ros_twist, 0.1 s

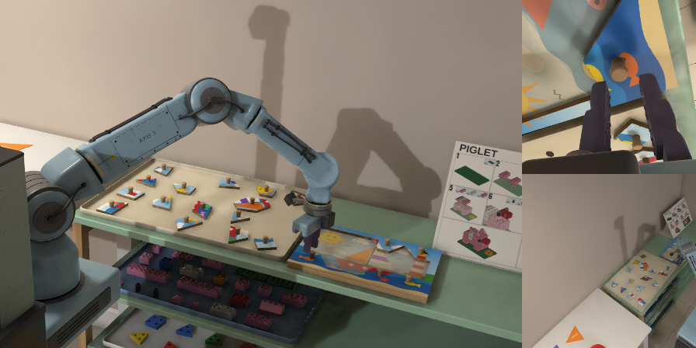R 526 -438 56, 1 1 -100, -97 23 -1, 23. Base. Camera -910 -811 859, 86 31 -39, 37 -93 7

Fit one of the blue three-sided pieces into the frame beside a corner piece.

twist: {linear: {x: 0.049, y: 0.145, z: 0.031}, angular: {x: 0.00, y: 0.00, z: 0.49}}
gripper: {position: 0.023}
cmd_vel: {linear: {x: 0.000, y: 0.000}, angular: {z: 0.00}}
